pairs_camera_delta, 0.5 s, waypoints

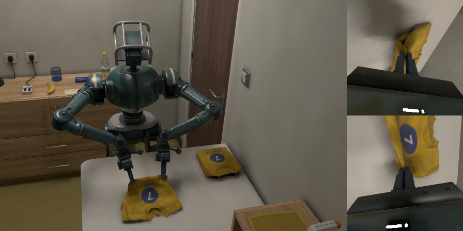R -210 331 1794, 27 95 15, 23 9 -97, 4. L -54 316 1834, -3 99 -13, 20 -12 -97, 7. Base. Camera 2077, 3 -86 -51

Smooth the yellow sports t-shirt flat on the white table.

R: position x=-10 y=+12 z=+47 rotation rx=+1.3 ry=-0.2 rz=+0.3 grip=-3 | L: position x=-9 y=+12 z=+47 rotation rx=+1.2 ry=+0.0 rz=+0.1 grip=-1 | base forward=+0 left=+0 turn_left=+0.0
